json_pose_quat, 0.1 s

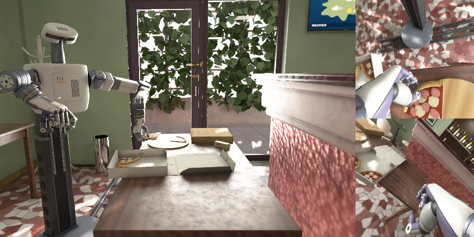R 565 -300 1084, 6 5 -100, 76 64 8, 28, tips 16 17 107, 16 77 108, 6 44 74, -9 40 66, -21 39 60. L 363 348 895, 28 58 -77, 33 69 64, 10, tips 15 -35 124, 21 -60 126, 4 -59 124, -12 -55 121, -27 -57 109. Base. Camera 1383 -730 1282, -57 80 -18, 81 58 -1
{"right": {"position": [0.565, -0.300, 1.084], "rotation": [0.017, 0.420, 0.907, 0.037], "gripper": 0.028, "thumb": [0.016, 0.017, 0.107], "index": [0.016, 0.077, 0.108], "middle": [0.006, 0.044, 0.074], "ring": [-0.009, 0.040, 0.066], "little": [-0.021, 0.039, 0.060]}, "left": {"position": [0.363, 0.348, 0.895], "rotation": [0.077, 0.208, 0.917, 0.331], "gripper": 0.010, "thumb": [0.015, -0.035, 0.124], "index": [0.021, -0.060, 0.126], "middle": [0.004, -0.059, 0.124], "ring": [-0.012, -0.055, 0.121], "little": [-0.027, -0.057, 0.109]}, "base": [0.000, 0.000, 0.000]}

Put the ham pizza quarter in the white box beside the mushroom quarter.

{"right": {"position": [0.565, -0.301, 1.084], "gripper": 0.029, "thumb": [0.016, 0.016, 0.106], "index": [0.016, 0.077, 0.107], "ring": [-0.010, 0.040, 0.066], "little": [-0.021, 0.039, 0.059]}, "left": {"position": [0.393, 0.316, 0.910], "rotation": [0.065, 0.185, 0.921, 0.336], "gripper": 0.000, "thumb": [0.016, -0.050, 0.118], "index": [0.020, -0.049, 0.122], "middle": [0.004, -0.056, 0.123]}}
